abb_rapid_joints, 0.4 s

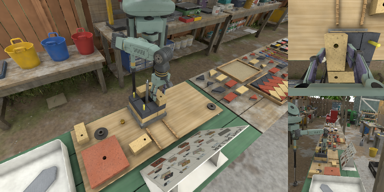R joints 50 112 -85 88 -68 96 16, 760 -24 174, 0 0 -100, 41 -91 0, 61. Torso joints 618. Base. Camera 1303 -182 715, -70 9 -70, 12 99 1
MoveAbsJ [49.8,111.6,-84.7,88.4,-68.4,95.6,16.2], vmax, fine, tool0;
g_MoveTo 60.7;
Set_torso [617.8];
Set_base [0.0,0.0,0.0];

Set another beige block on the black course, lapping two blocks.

MoveAbsJ [48.6,114.1,-83.8,84.7,-66.2,98.0,19.2], vmax, fine, tool0;
g_MoveTo 69.7;
Set_base [0.1,-0.1,0.0];
